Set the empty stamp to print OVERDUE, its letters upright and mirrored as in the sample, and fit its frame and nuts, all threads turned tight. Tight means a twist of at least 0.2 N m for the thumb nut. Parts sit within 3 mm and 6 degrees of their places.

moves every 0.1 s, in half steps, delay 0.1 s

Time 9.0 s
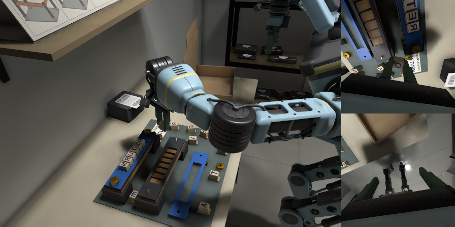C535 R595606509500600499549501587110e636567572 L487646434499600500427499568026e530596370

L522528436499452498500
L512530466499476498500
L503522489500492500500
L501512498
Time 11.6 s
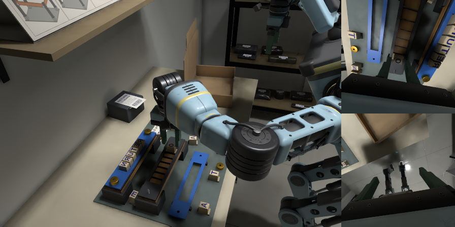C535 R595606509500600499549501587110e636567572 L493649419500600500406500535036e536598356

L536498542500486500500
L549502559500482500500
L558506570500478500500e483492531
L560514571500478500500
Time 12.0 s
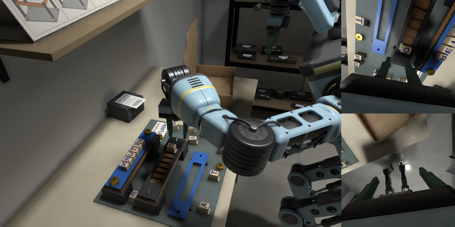C535 R595606509500600499549501587110e636567571 L502648429500600500403500523040e533597361

L551532561500480500500
L534556543500486500500
L521560523499492498500
L509544510
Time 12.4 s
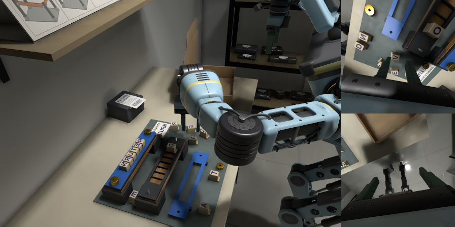C535 R595606509500600499549501587110e636567571 L511657441500600499401500511040e531601367

L502524501502500499500
hold
hold
hold
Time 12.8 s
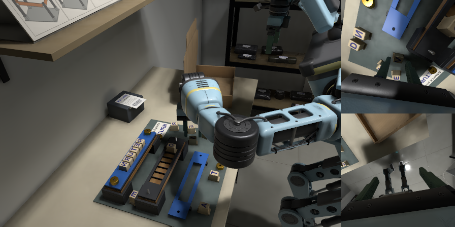C535 R595606509500600499549501587110e636567571 L512662442500600500400500510040e531602367

L499508498
L499518496500498500500
L499526498
L500528500
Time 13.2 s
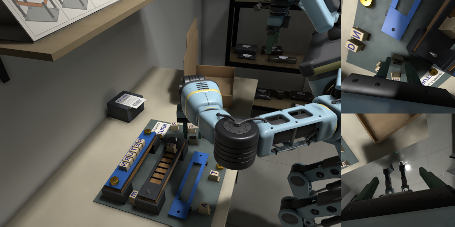C535 R595606509500600499549501587110e636567572 L512665441500600500400500509040e531604367

L500520500e500500500
L500512500
L500504500
L500502500500500500482
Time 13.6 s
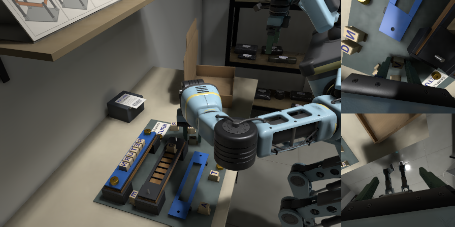C535 R595606509500600499549501587110e636567572 L512668441500600500400500509040e531604367

L500500500
hold
hold
L500496500
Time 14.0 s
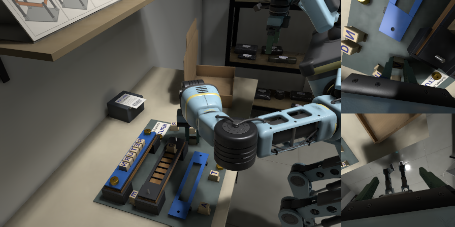C535 R595606509500600499549501587110e636567572 L512668441500600500400500509026e531604367

L500482500
L499462498500496500500
L496430493500482500500
L490406486500462500500
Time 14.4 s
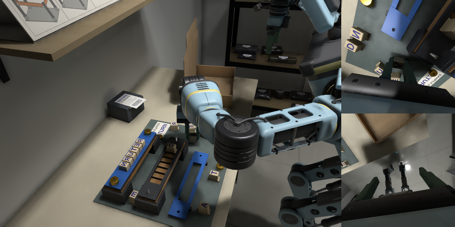C535 R595606509500600499549501587110e636567572 L512659441500600500400500503026e531601366

L484414477500432500500e507466486
L477434469500408500500e510468485
L471464462500394500500
L469490461500386500500
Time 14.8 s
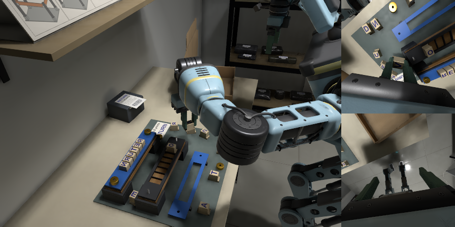C535 R595606509500600499549501587110e636567572 L507645434500600500418500442026e533595362

L469500461500384500500
L469500461500384500500e511500478
L469500463500384500500e511498478
L469500463500384500500e510496483
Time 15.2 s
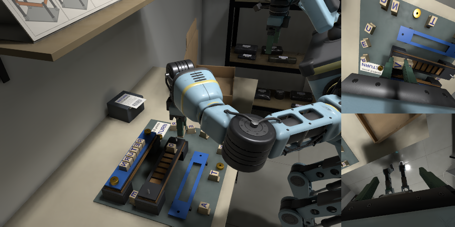C535 R595606509499600499549501587110e636567572 L500644425500600500494500400026e535596357

L469502463500384500500e510498483
L469500461501384502500e508504483
L471498462501390502500e509502485
L474500465502400499500e507498488
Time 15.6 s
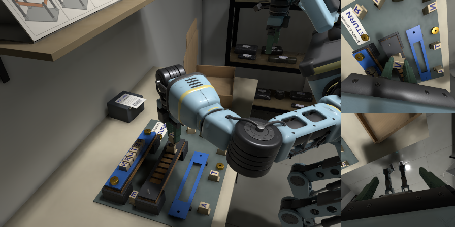C535 R595606509499600499549501587110e636567572 L494644418500600500564500423026e537596355

L481500476500424500500
L488502485500452500500
L494518493500478500500
L498532499
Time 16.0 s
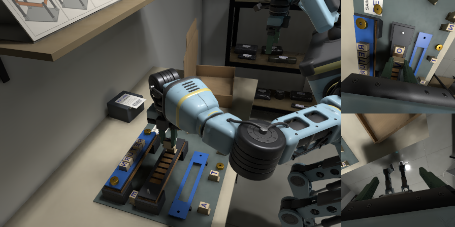C535 R595606509500600499549501587110e636567572 L490646413500600500593500464026e538596353

L500534500
L500528500500500500500
L500516500
hold
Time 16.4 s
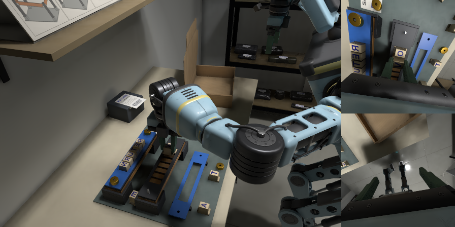C535 R595606509500600499549501587110e636567572 L490652413500600500594500465026e538598353

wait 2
L501502502500498500500
L501506504
L501510504
L501512502
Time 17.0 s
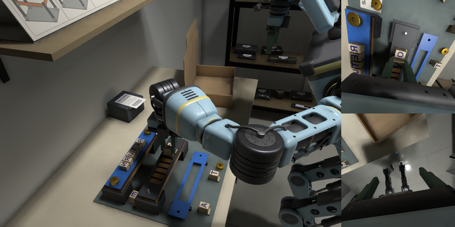C535 R595606509500600499549501587110e636567572 L490653414500600500594500465026e538599353

L501514502
L500514500
hold
hold
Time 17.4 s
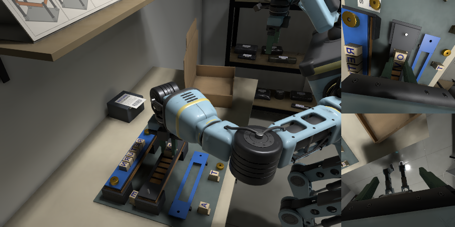C535 R595606509500600499549501587110e636567572 L491656414500600500594500465026e537599353

hold
L500502500500500500510
hold
hold
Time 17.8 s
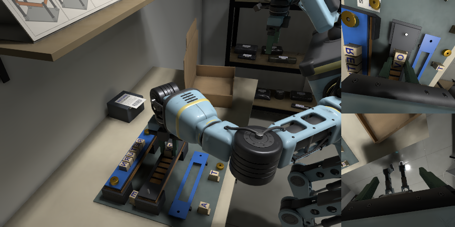C535 R595606509500600499549501587110e636567572 L491656414500600500594500465036e537600353

hold
L500490500
L500472500
L499458498
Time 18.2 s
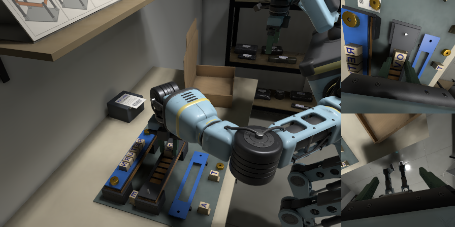C535 R595606509500600499549501587110e636567572 L490653414500600500594500465036e538599353

L499450498500502500500
L494460491500514500504
L482482478500532500500e505488497
L469496461500552500500
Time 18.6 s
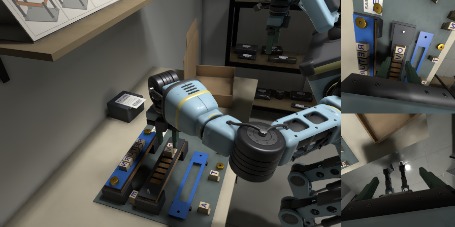C535 R595606509500600499549501587110e636567572 L489645412500600500591500458040e538597353

L459500449500572500500
L454500444500582500500
L453500440498584501500
L453500440499586502500
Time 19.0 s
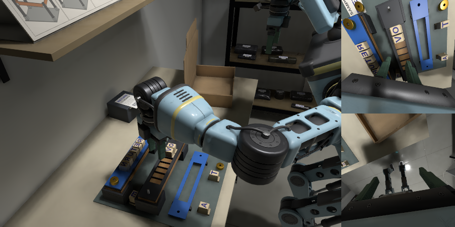C535 R595606509500600499549501587110e636568571 L479645399500600500549500413040e539597351

L454500442500586500500e499496504
L454500442500584500500e496496507
L454500444499582502500e494498510
L459502447499576502500e493498512
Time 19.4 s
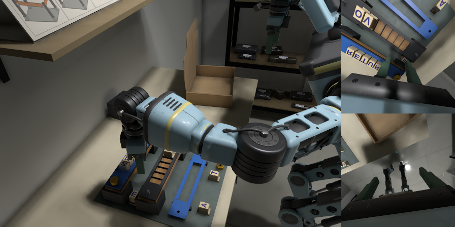C535 R595606509500600499549501587110e636567572 L469645386500600500488500401040e538597353

L466500459498560501500
L482500478498536501500
L493500489500516500500
hold
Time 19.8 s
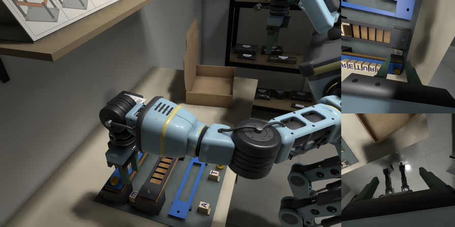C535 R595606509500600499549501587110e636567572 L464645380500600500458500409040e537597355

hold
hold
L498510501498502501500
L498522501
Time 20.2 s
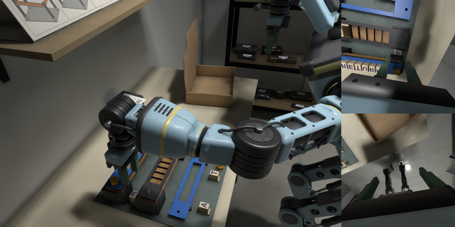C535 R595606509500600499549501587110e636567572 L464646380500600500457500410040e536597355

L498534501
L500542500
L500544500
L500542500
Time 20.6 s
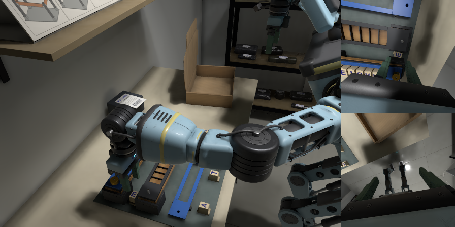C535 R595606509500600499549501587110e636567572 L464655380500600499457500410040e536600355

L501542502
L501542502
L500542500
L498538501
